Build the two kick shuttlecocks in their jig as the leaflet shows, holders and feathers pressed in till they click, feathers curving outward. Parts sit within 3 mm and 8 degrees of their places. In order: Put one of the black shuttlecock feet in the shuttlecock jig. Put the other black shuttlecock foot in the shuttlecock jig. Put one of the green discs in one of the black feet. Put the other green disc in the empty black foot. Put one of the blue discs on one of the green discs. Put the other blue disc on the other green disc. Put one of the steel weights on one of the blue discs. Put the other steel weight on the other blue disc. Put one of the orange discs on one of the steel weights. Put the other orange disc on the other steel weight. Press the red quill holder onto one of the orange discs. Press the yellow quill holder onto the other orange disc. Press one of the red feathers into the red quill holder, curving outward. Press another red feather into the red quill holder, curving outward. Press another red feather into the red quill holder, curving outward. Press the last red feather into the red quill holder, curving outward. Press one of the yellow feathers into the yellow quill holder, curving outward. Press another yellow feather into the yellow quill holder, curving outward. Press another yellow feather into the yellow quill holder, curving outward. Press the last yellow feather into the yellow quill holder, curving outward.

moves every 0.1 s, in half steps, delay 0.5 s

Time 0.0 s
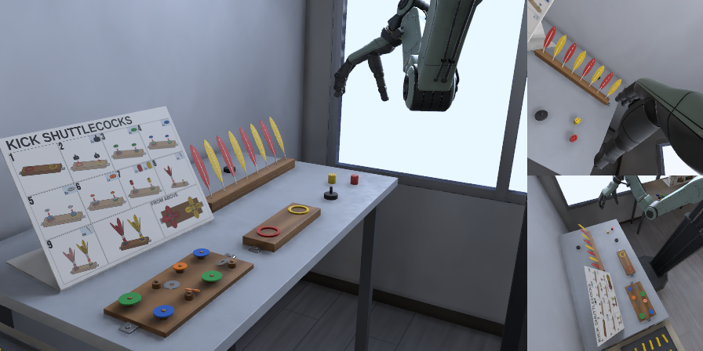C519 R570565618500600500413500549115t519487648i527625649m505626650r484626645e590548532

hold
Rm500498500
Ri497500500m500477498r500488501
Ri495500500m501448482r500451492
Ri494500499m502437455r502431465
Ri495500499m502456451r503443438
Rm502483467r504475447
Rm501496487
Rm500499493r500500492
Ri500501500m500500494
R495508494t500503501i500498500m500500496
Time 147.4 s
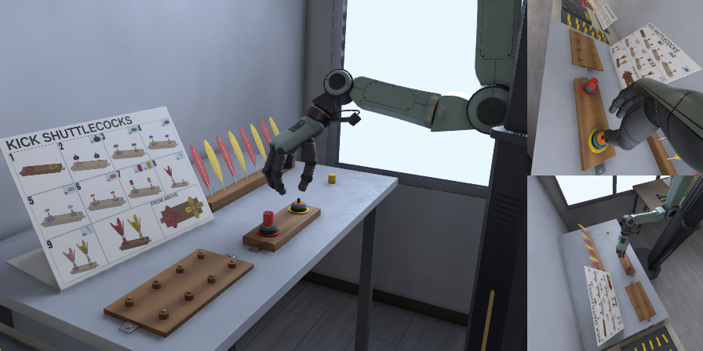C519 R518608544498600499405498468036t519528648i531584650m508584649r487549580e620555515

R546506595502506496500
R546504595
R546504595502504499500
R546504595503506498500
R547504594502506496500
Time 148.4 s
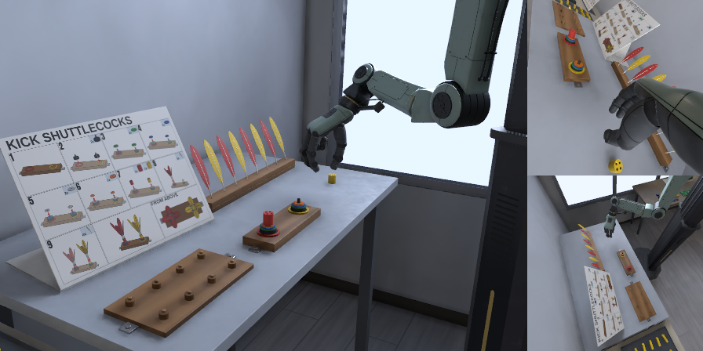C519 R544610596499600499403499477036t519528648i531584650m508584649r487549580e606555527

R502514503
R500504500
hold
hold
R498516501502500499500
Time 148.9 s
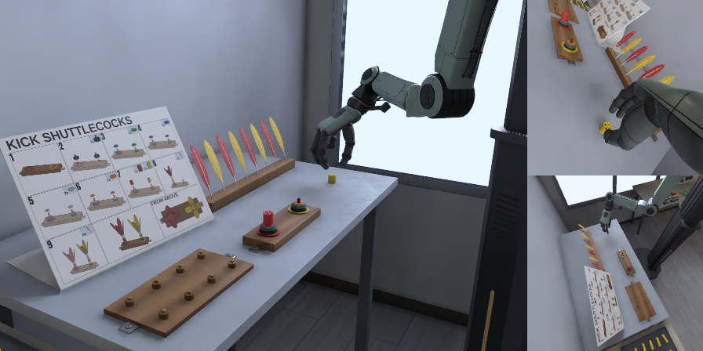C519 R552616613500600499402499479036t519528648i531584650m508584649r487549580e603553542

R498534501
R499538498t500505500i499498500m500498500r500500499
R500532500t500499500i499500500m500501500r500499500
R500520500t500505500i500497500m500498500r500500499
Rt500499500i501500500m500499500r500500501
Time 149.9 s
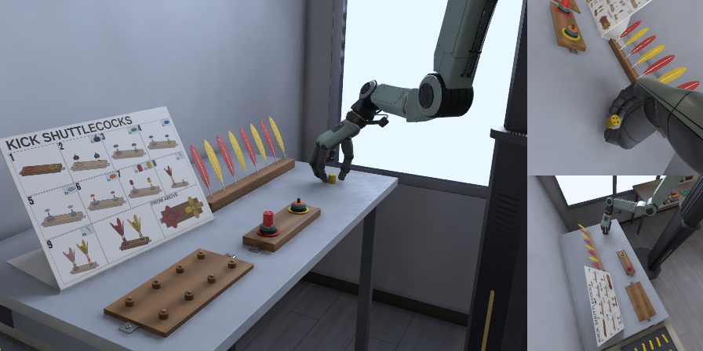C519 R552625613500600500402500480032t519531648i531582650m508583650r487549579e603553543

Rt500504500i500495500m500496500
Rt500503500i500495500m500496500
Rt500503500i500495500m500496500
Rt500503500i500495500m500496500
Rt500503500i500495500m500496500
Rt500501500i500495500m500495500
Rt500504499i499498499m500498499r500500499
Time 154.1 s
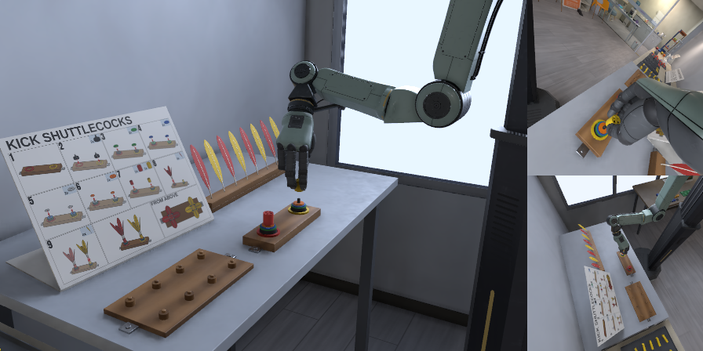C519 R522606545500600500471500404011t519541648i531571650m507572649r487551568e597555529

R500514500
R500516500
R500520500
R500522500
R500526500
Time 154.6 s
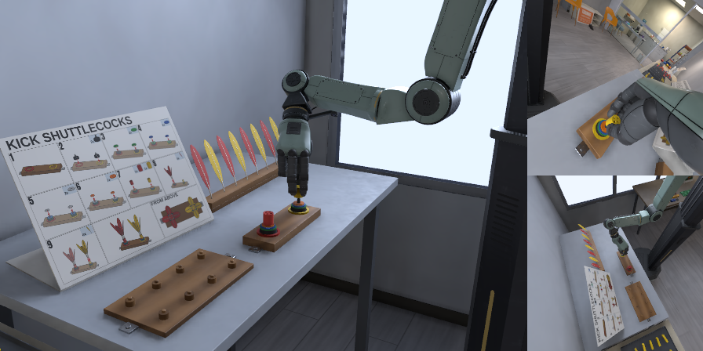C519 R522611546501600493482494402011t519541648i531571650m507572649r487551568e593554532

R500522500502500499500t501526490i497484494
Rt503527489i498485494
hold
hold
R500510500
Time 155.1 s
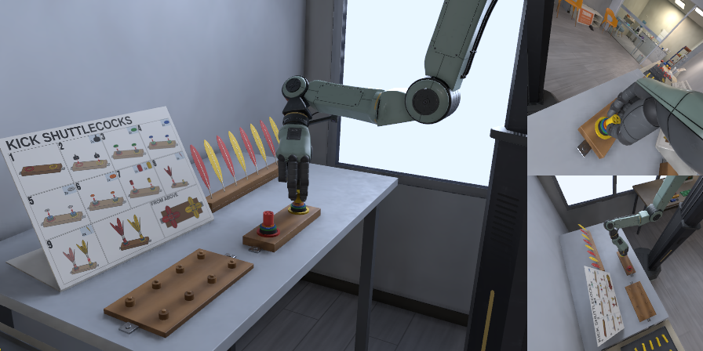C519 R522614546500600493483493402011t519541647i531571650m507572649r487551568e592553532

R500504500
R500500500
R500498500
R500496500
R502494499
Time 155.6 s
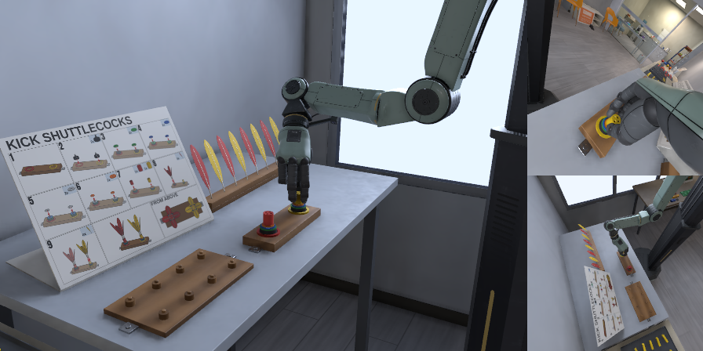C519 R522615546500600494483494402010t520541647i532570649m507572649r487551568e592554532

hold
hold
hold
R500502500500508500500
R500504500500516500500
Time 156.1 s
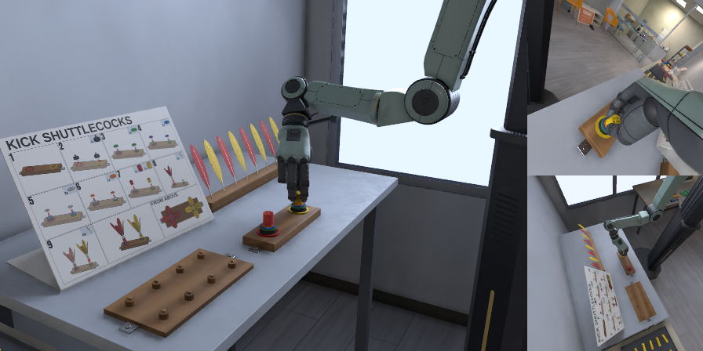C519 R522614546501600494483494402010t520541647i532570649m507572649r487551568e592554532

R500504500500524500500
R502500499500530500500
R502500499500534500500
R502500499501534502500
R500500500501532502500
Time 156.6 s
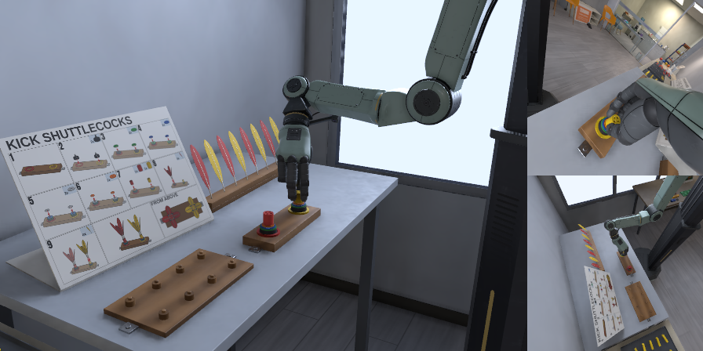C519 R522614546501600494478494403010t520541647i532570649m507572649r487551568e593554532

R500500500500532500500
R502500499500532500500
R502500499501532502500
R502502499501526502500
R502502499500520500500
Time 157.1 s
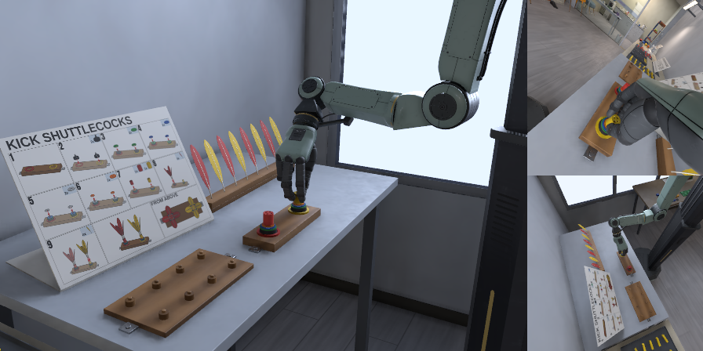C519 R522614545499600494451494413010t520541647i532570649m507572649r487551568e601555527

R500502500
R500504500
Ri496487495
R500502500500502500500
hold
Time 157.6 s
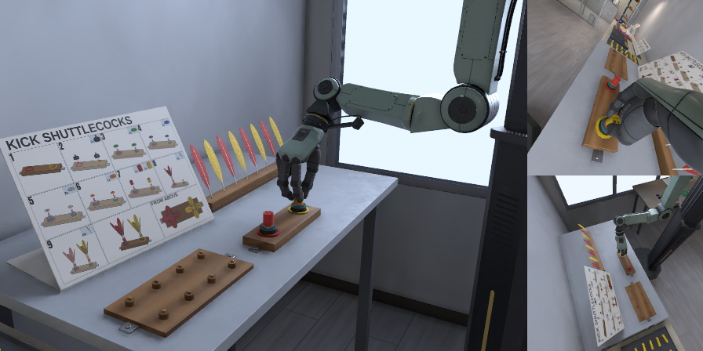C519 R522614545497600495429494430010t520541647i532570649m507572649r487551568e609556521

hold
hold
Rt502516494i498492497m501491496
Rt500503499i500499499m500498499
Rt500499500i500501500m500501500
R498502501
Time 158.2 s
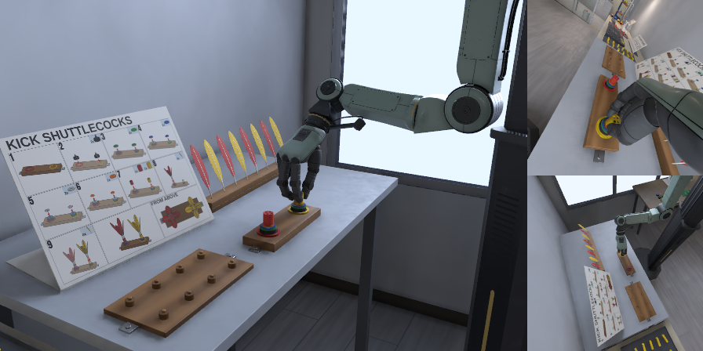C519 R522614545497600495426494433011t520541647i532570649m507572649r487551568e610556519

Ri499500500m500501500
Rt500499500i500501500m500501500
Rt500496500i500504500m500504500
Rt500494500i499507500m500506500r500498505
Rt500495501i499507500m501505500r500499506
Ri499503500m501502500r500499506
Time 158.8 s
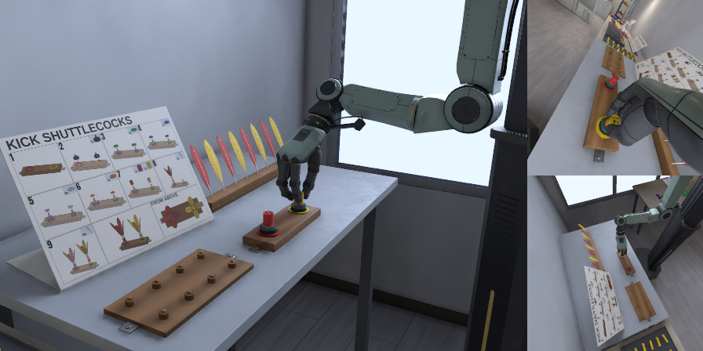C519 R522614545497600495426494433014t520539648i532572650m507574649r487551568e610556520

Rr500499506
Rr500499506
Rr500499504
hold
R500494500
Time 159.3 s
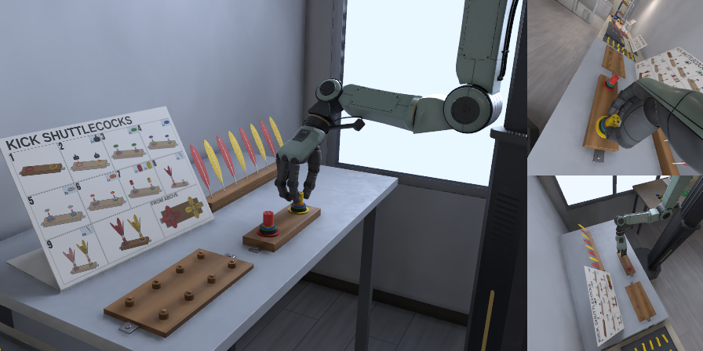C519 R522615545497600495426494433026t520534648i531579650m507580649r487550572e610556520

R500476500
R490460503500504500500
R468448511501514494500
R450446517500524490500m501500500
R435454520502530489500
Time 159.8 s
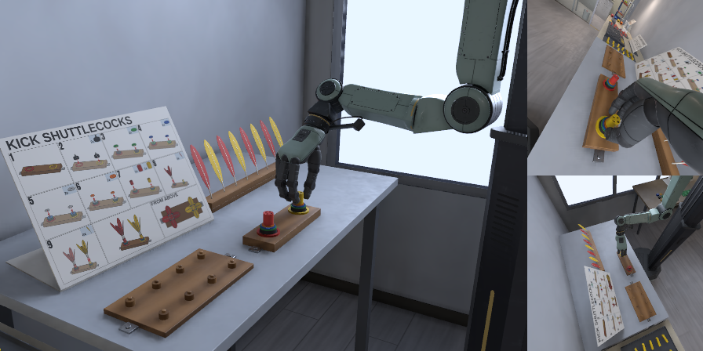C519 R522615545497600495426494433028t520533649i531580650m508580649r487548579e610556520

R429462522502532489500
R431462524502534489500
R431462524502534489500
R431464524502534489500
R431466524502534489500
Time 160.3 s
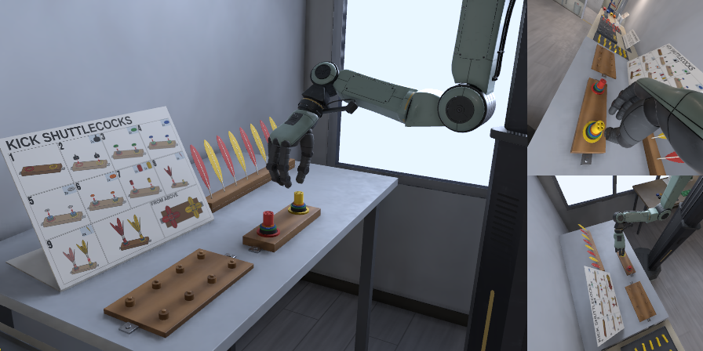C519 R516603548500600495419498441028t520533649i531580650m508580649r487548579e607556522

R431470524503534488500
R431472524504532489500
R431474524503532490500
R431476524502534489500
R430480527502534489500
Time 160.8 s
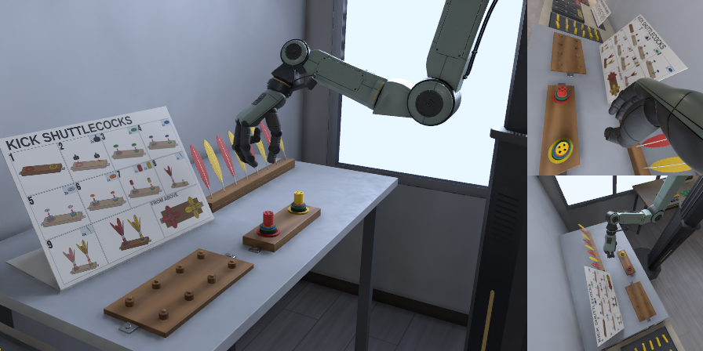C519 R495592555512599495404510473028t520533649i531580650m509580649r487548579e587553532

R430484527503534490500
R432486526504532489500
R432486526504532489500
R429486525503534490500
R436492525503532490500
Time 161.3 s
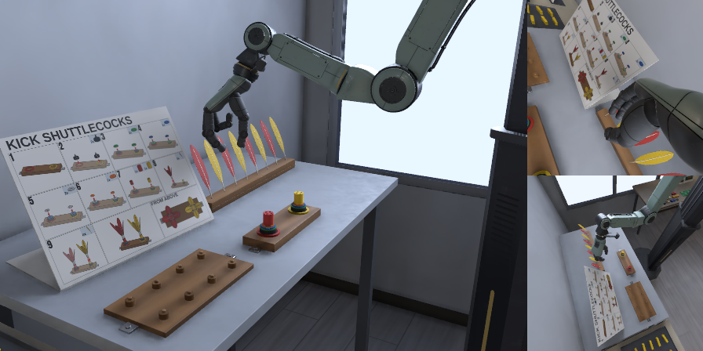C519 R478586561521597491402522502028t520533649i531580650m509580649r487548579e571547537

R452510516503528490500
R474532505502522493500
R504548495503512498500
R525558487
R531562482
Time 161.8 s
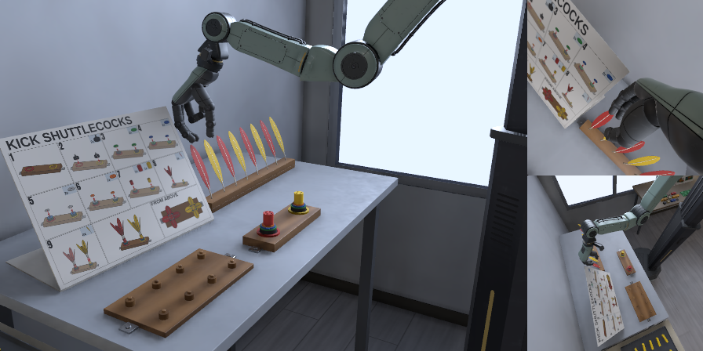C519 R459582568529595485411532533028t520533649i531580650m509580649r487548579e550534542

R530558483
R522548486
R516532491
R508514497
hold
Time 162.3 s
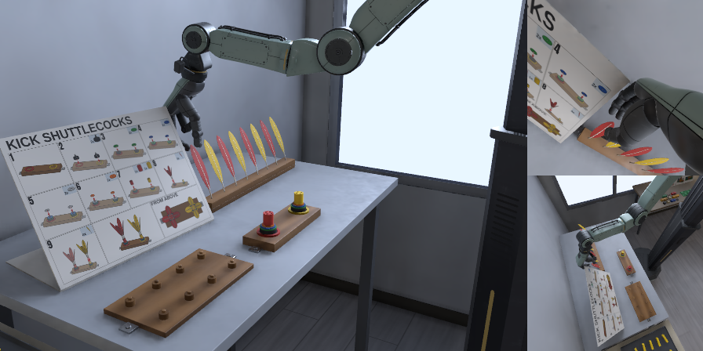C519 R455592568532593481420537548028t520533649i531580650m509580649r487548579e546531541

hold
R500496497
R499494496
hold
hold
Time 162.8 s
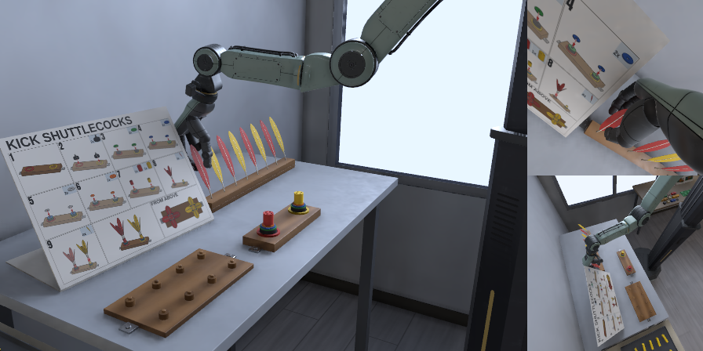C519 R460601565531593481420536548028t520533649i531580650m509580649r487548579e550535539

hold
Rt500503500i500498500m500497500
Rt500505500i500496500m500496500
Rm500496500
Rt500504500i500496500m500496500
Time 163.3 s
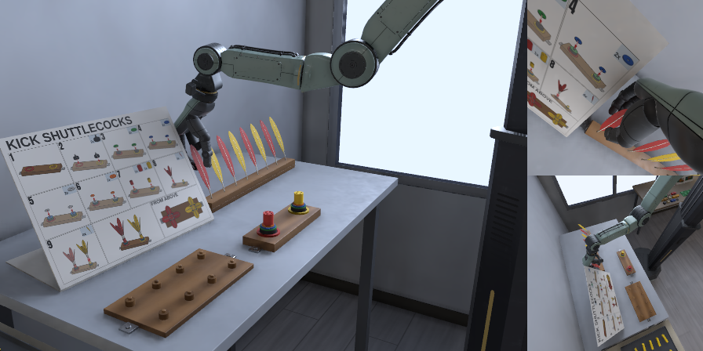C519 R459601565531593481420536547028t520533649i531580650m509580649r487548579e550535539

Rt500504500i500496500m500496500
Rt500504500i500496500m500496500
Rt499504500i500496500m500495500
Rt499504500i500496500m500495500
Rt500504500i500496500m500495500
Rt500504500i500496500m500495500
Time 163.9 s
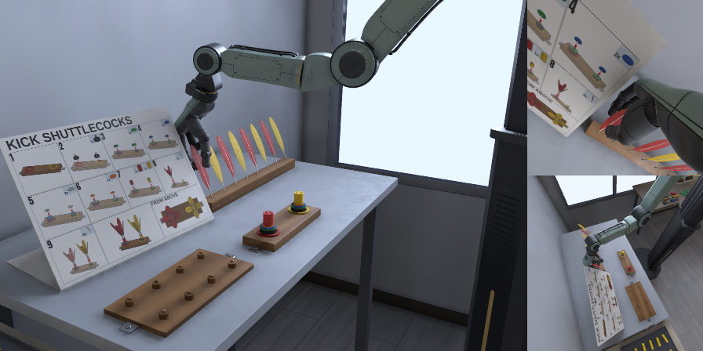C519 R459601565531593481420536547018t520538649i531575650m509575650r487548579e550535539

Rt500504500i500496500m500495500
Rt500504500i500496500m500496500
Rt500499500i500495500m500499500
Rt500503499i500500499m499499499r500500499
Rr500500498
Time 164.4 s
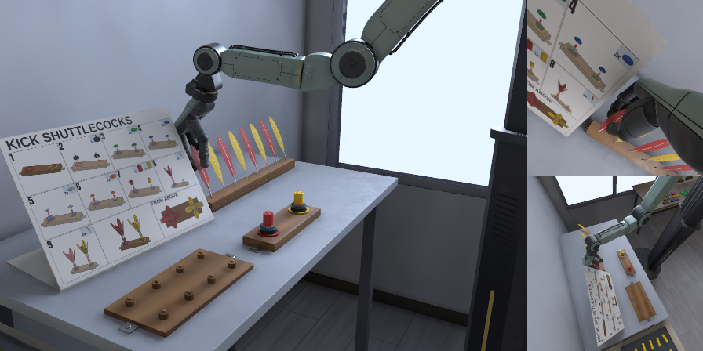C519 R459601565531593481420536547005t519544649i531569650m509567650r487548579e550535539

Rt500506499i500501500m500497499r500500497
Ri499499500
R500492500
R499476498
R499460496
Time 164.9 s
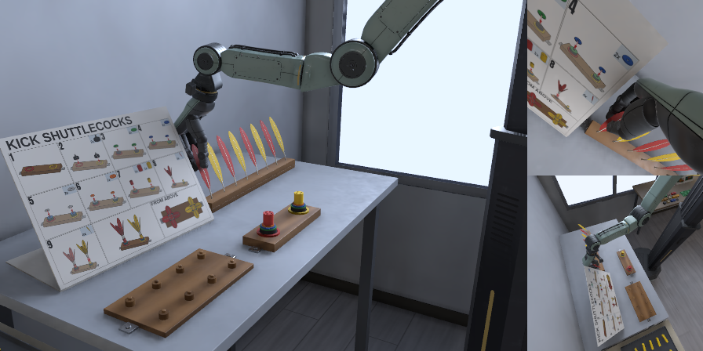C519 R459601565531593481420536547000t519545649i531564650m508564650r487548579e550535539

R501446494
R516442485
R540444473499498498500
R553458453497494500500
R553474433497488502500
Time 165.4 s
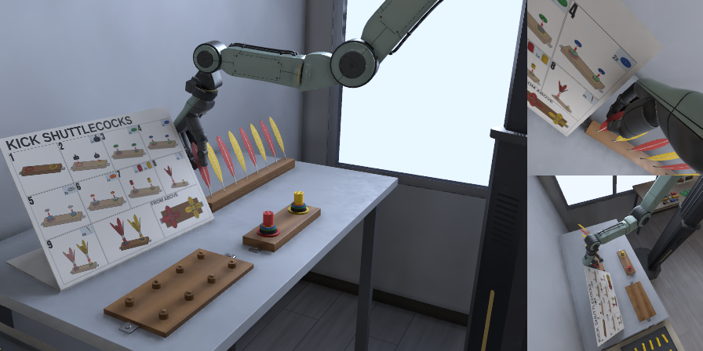C519 R459598564531593481420536548000t519547649i530566650m509563650r487548576e550535539

R549490419497482502500
R546498414497480502500
R542502412494480502500
R542502412494478502500
R544502415495480504500
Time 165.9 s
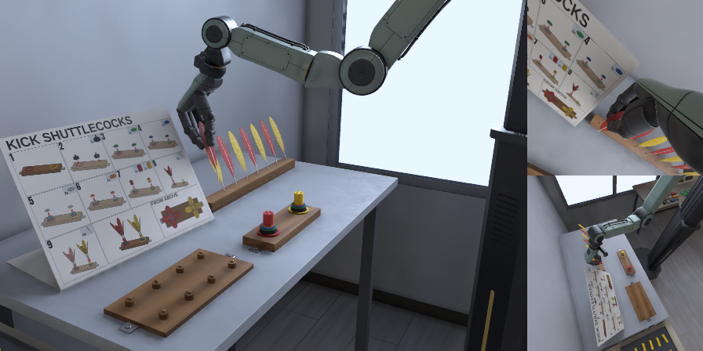C519 R466584558530593482419536546000t519547649i530566650m509563650r487548576e556540536

R546502421495482504500
R544502432494486502500
R542504449496490501500
R537508463
R533506473
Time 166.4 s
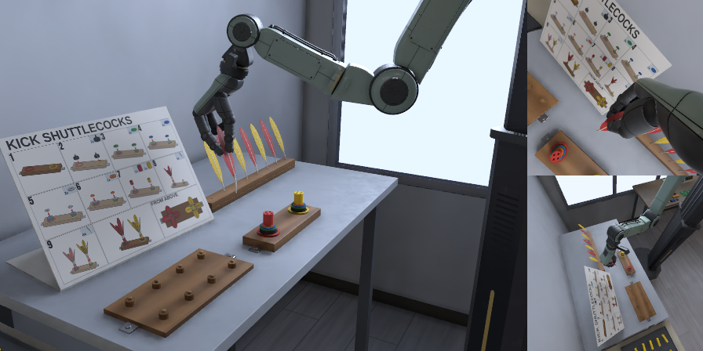C519 R479582535530594485410533529000t519547649i530566650m509563650r487548576e570548527

R524504485
hold
hold
hold
R500500500500498500500
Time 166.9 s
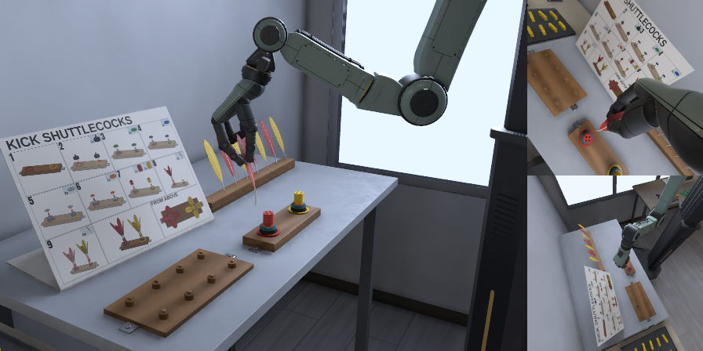C519 R491583518529595486407531518000t519547649i530566650m509563650r487548576e585553522

hold
R504504499
R510508500
R507510500
R503508500
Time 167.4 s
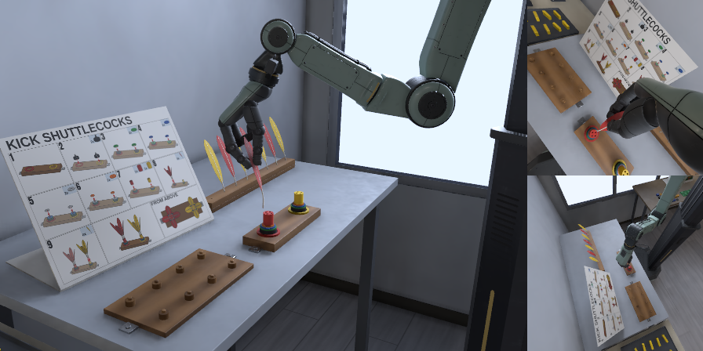C519 R493584517529595485407531518000t519547649i530566650m509563650r487548576e586553521

R501506502
R500508503
R500512500
R500512500
R500508500
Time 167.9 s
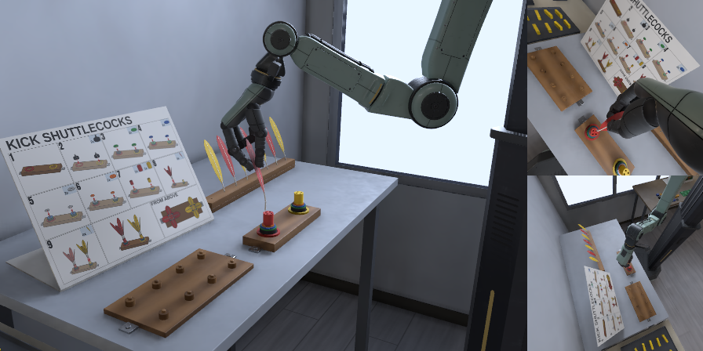C519 R495585516529595486406531517000t519547649i530566650m509563650r487548576e587553521

hold
hold
hold
R500500500502506499500t501511496i500495498m499494497r500501499
R498500501503512498500t502521492i498490497m498490495r500501498
